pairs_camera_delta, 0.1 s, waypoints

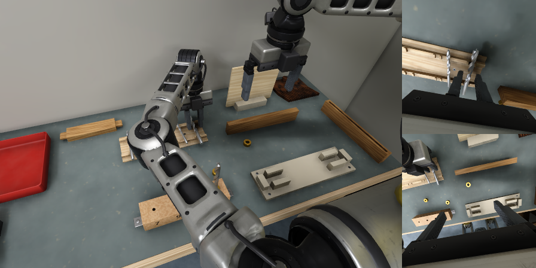R 161 -106 562, -3 67 74, 94 -23 24, 110. L -21 -31 763, 5 80 59, 94 -23 24, 28. Base. Camera 577, 3 -67 -74

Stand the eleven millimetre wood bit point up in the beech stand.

R: position x=+0 y=+0 z=+0 | L: position x=+0 y=+7 z=+4 rotation rx=+0.4 ry=+0.5 rz=+0.4 | base forward=+0 left=+0 turn_left=+0.0
